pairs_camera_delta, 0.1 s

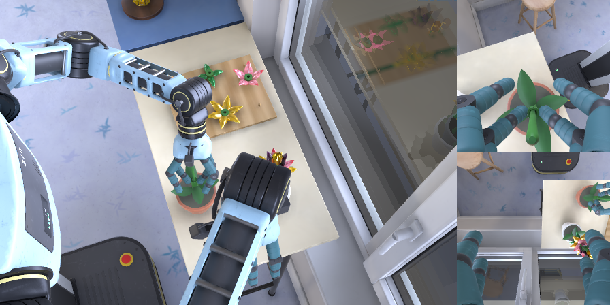R 33 134 830, -1 43 90, -32 -86 40, 112, tips 19 -66 131, 19 66 131, -19 66 131, -19 -66 131. L -81 71 1191, -2 85 52, -100 -3 1, 43, tips 19 30 131, 19 -29 131, -19 -15 130, -19 14 130. Base. Camera 1263, 0 -43 -90

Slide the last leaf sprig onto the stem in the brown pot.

R: position x=+0 y=+0 z=+0 rotation rx=+0.0 ry=+0.1 rz=+0.0 | L: position x=+1 y=-14 z=-7 grip=+10 thumb thumb_x=+0 thumb_y=+4 thumb_z=+0 index index_x=+0 index_y=-4 index_z=+0 middle middle_x=+0 middle_y=-11 middle_z=+0 ring ring_x=+0 ring_y=+11 ring_z=+0 | base forward=+0 left=+0 turn_left=+0.0
